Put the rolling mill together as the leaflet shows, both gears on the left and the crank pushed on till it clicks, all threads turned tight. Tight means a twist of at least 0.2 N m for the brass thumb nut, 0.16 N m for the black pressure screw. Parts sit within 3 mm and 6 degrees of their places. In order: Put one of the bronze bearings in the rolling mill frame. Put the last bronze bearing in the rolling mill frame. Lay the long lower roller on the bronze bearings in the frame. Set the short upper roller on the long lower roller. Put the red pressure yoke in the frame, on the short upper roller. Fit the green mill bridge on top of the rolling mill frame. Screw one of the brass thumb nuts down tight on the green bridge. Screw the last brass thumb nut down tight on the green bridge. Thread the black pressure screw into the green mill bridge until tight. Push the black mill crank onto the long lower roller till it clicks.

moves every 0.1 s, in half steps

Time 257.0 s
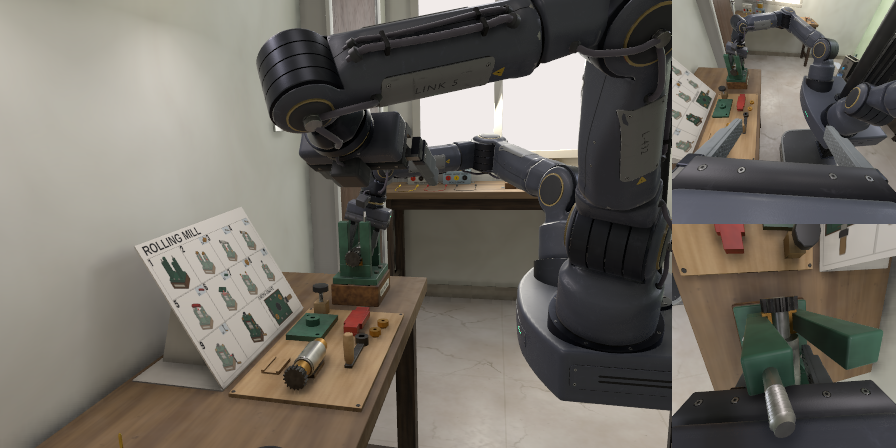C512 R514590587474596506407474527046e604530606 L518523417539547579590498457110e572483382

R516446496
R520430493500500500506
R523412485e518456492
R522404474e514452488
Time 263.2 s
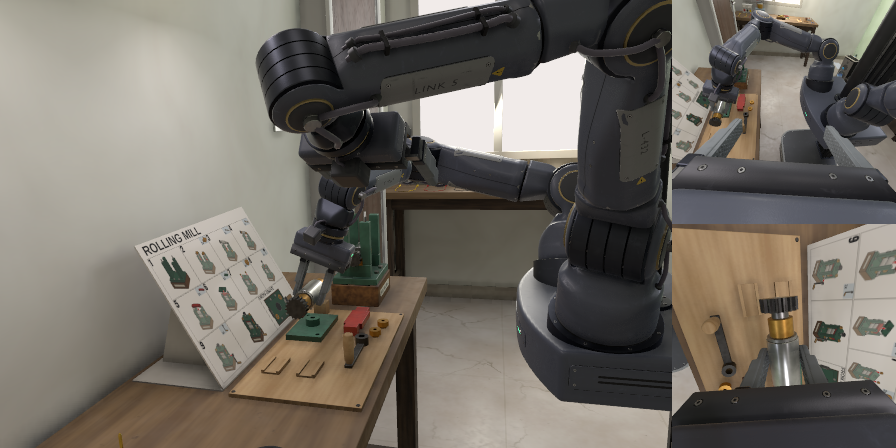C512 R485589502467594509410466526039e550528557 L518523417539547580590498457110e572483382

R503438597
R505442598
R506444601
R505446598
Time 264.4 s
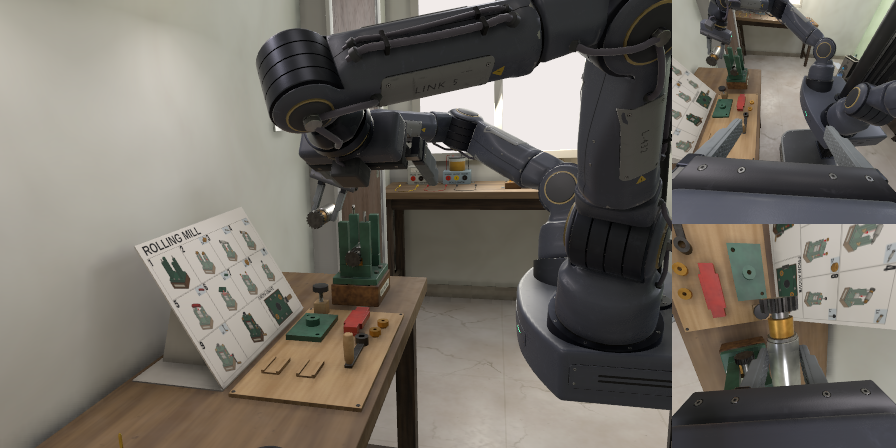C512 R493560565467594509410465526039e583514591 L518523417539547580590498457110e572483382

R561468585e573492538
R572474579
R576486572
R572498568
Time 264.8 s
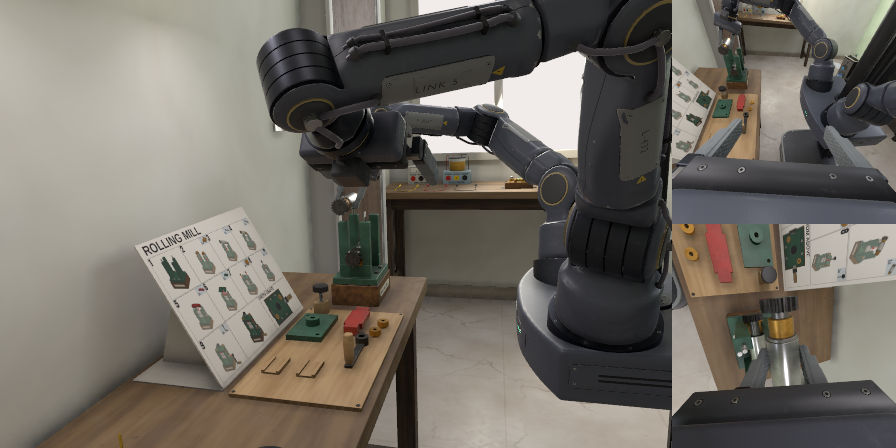C512 R508557582466594509410465526039e600512599 L518523417539547579590498457110e572483382

R550512546
R528516523
R512510507
hold
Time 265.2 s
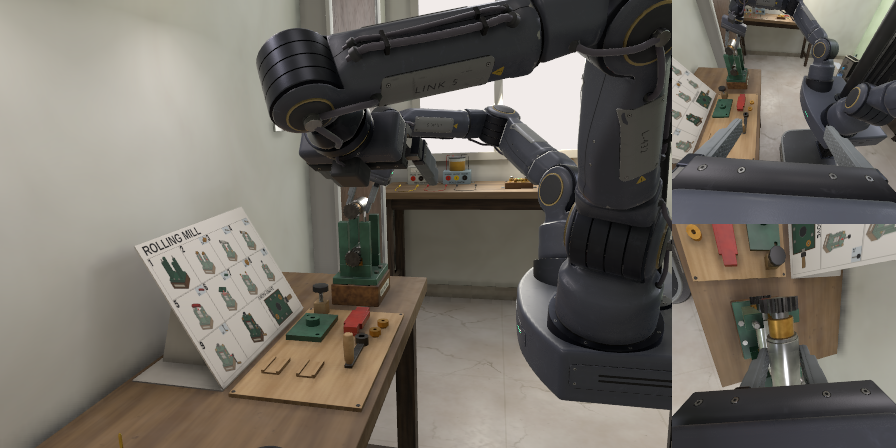C512 R513561588467594509410465526039e609513601 L518523417539547579590498457110e572483382

hold
R502490497
hold
hold
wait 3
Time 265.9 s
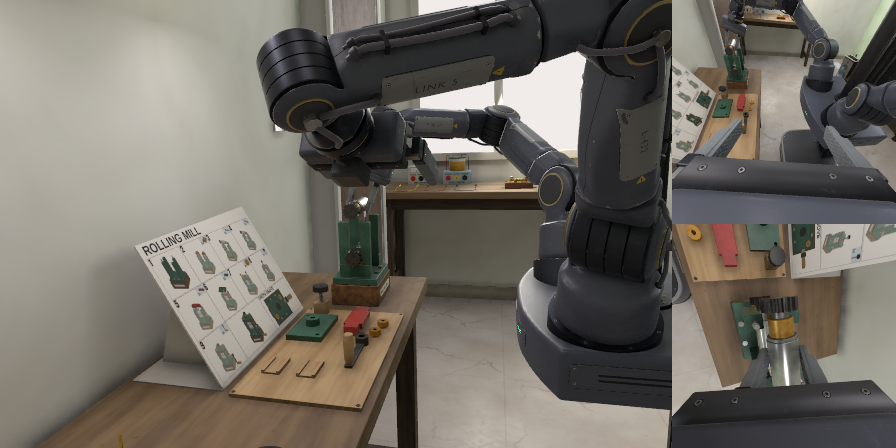C512 R513561587467594509410465526039e609513601 L518523417539547579590498457110e572483382

R502502497501500503500
R502514497
R504518498
R503516499
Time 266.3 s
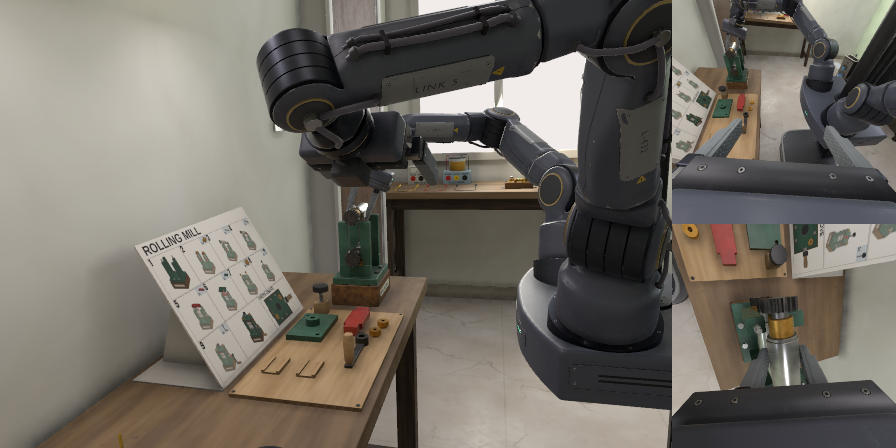C512 R513566587466594509410465526039e609514602 L518523417539547579590498457110e572483382

R503518499
R504524498
R504526498e496522507
R504530498e495526509
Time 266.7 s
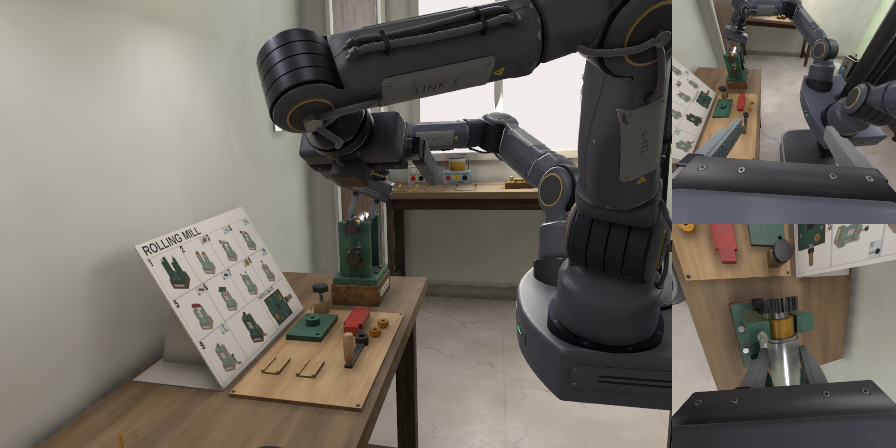C512 R513573587466594510410465526039e609517603 L518524417539547579590498458110e572483382

R503530499e496520507
R503528499e498510503
R503520499
R504512498
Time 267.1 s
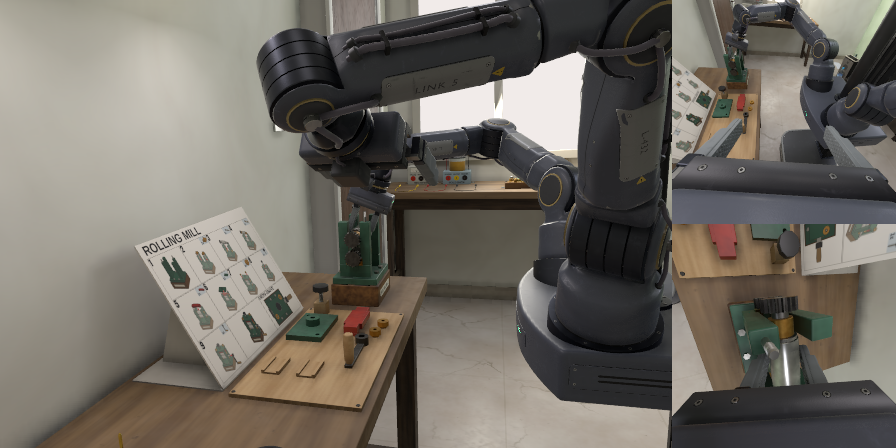C512 R513580587466594509410465526039e608521605 L518523417539547579590498457110e572483382

R504506498
R503504499
R503498499
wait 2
R501502498500500500513
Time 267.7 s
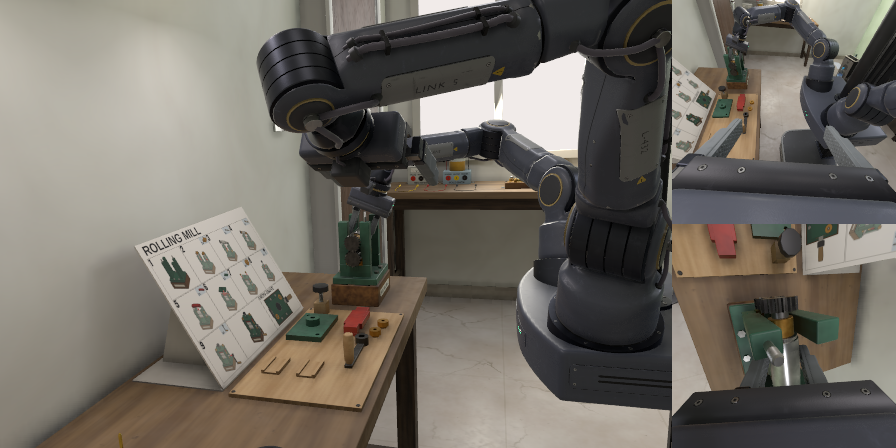C512 R513581587466593510410464526039e608522605 L518523417539547579590498457110e572483382

hold
hold
hold
hold
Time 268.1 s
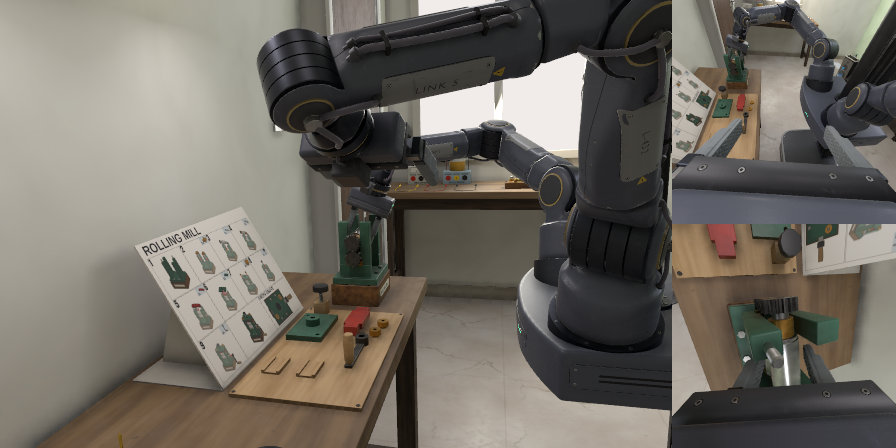C512 R513582587466593509410464526052e608522605 L518524417539547579590498457110e572483382

hold
R507490500
R513476498
R517458494
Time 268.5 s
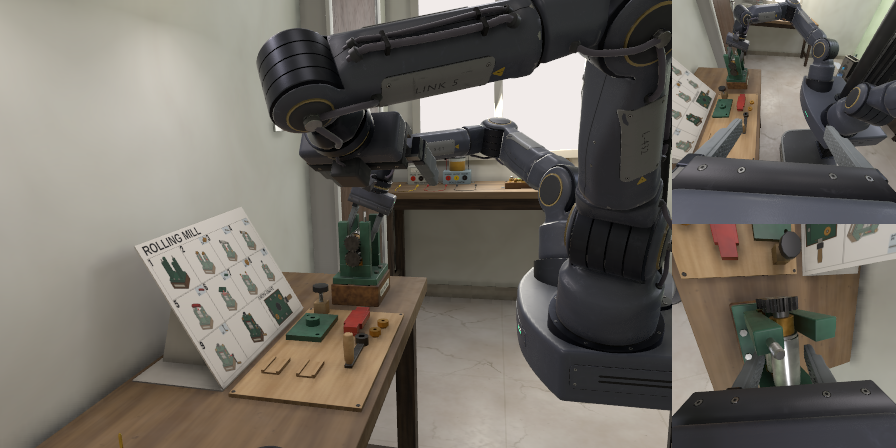C512 R514579586466593509410464526052e609520605 L518523417539547579590498457110e572483382

R523442493
R523430481495500497500
R519422460486498492500e499476490
R505444436480498491500
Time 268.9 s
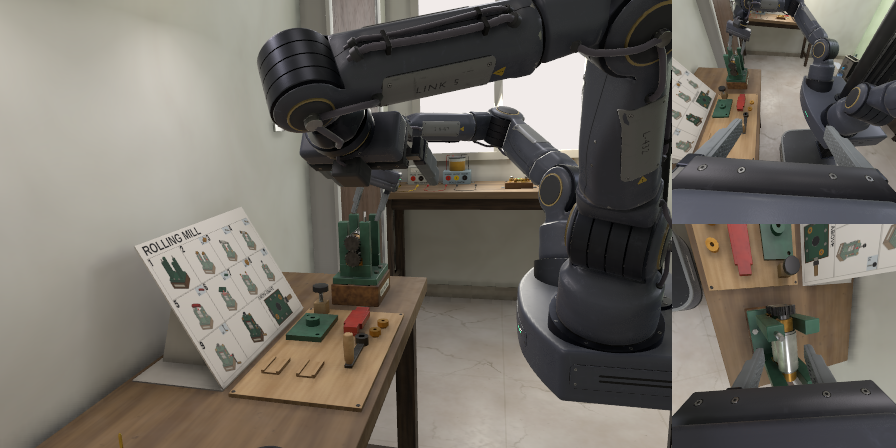C512 R518564580469595503409469528052e612514602 L518523417539547579590498457110e572483382

R493488417478496490500
R485530410478496490500
R485558415478496490500
R487572423480498491500
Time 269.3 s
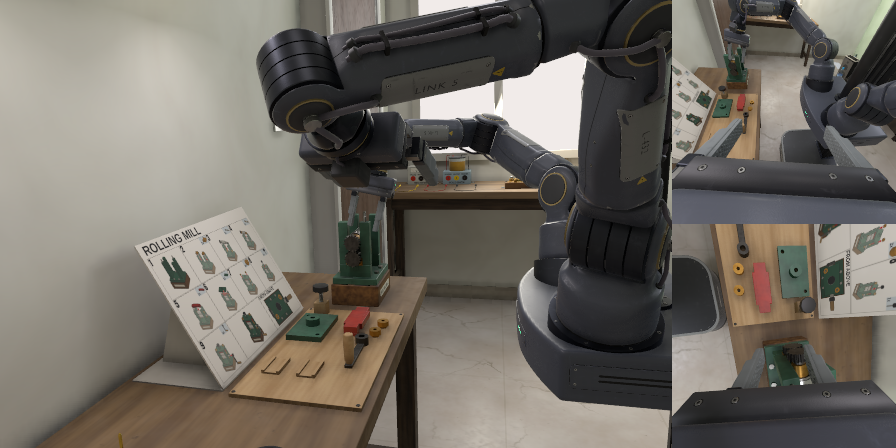C512 R515572562477596487406481529052e601518602 L518523417539547579590498457110e572483382

R489576428480498491500
R490580429478496490500e451568501
R489580436480496491500
R490582438480496491500
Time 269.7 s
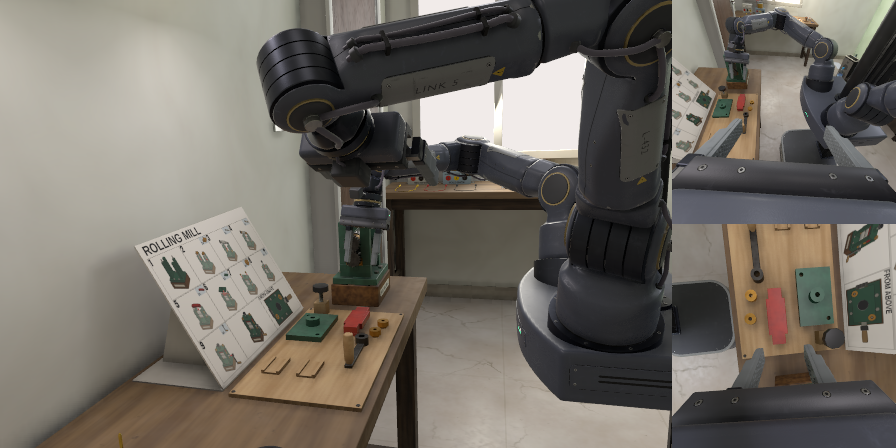C512 R512589547485595472405493529052e591531601 L518523417539547579590498458110e572483382

R491578444480498491500
R494568455483498493500
R497548470
R499526486497500501500
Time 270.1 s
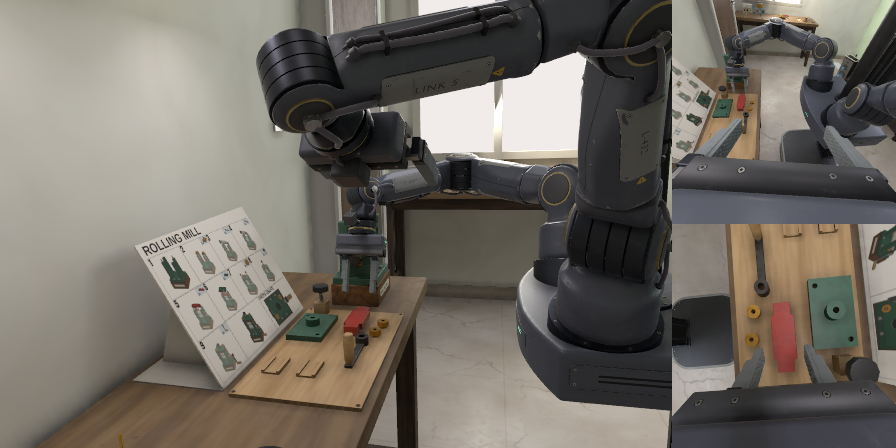C512 R511602539489592463404500528052e585542600 L518523417539547579590498457110e572483382

hold
hold
R502498501
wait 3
R502500501
hold
hold
R502498501
hold
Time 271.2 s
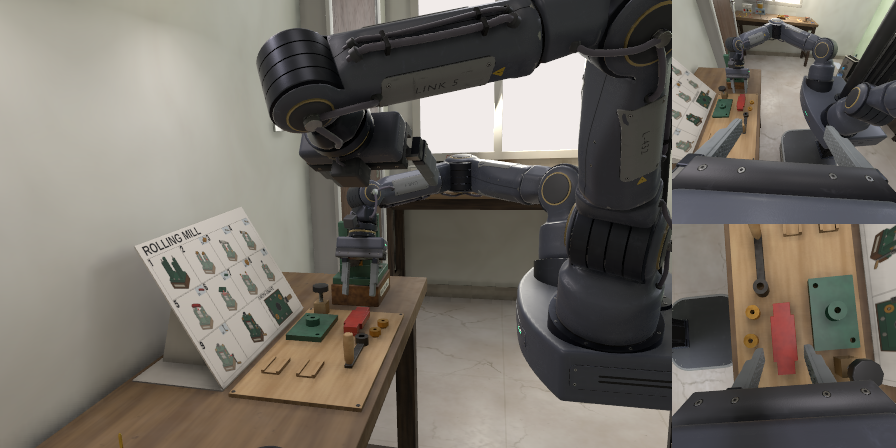C512 R511603539489592463404500528052e585543600 L518523417539547580590498457110e572483382

R500502500
R500518493
R498538483
R494550478
